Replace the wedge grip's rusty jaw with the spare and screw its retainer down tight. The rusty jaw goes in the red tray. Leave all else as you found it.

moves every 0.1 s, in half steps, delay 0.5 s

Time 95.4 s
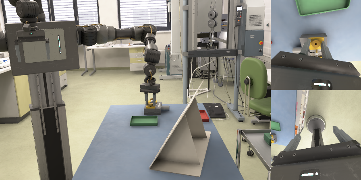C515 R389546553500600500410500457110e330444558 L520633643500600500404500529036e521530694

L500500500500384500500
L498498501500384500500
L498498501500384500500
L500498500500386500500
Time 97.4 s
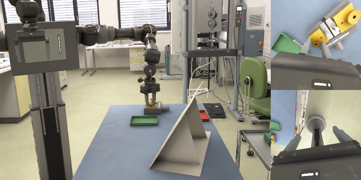C515 R389546553500600500410500457110e330444558 L520633643500600500582500557036e521530694

hold
hold
hold
L499498498
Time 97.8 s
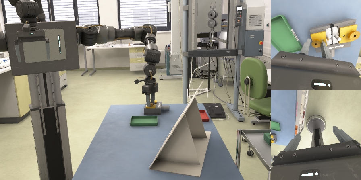C515 R389546553500600500410500457110e330444558 L520633643500600500557500582036e521530694

hold
L499498498500518500500
L499498498500560500500
L499498498498598501500
L499498498498612501500
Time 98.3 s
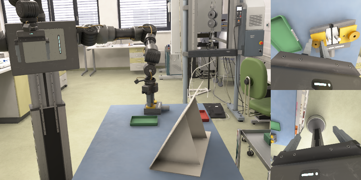C515 R389546553500600500410500457110e330444558 L520633643500600500557500582026e521530694

L499498498500614500500
L499498498500614500500
L499498498500616500500
L498498499500616500500
